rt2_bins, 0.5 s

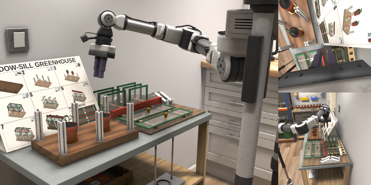R 760 141 202, 0 22 -98, 100 -2 0, 20. Base. Camera -202 957 446, 65 -72 -25, -74 -67 1

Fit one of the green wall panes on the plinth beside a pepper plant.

0 183 65 97 93 128 130 208 128 128 128
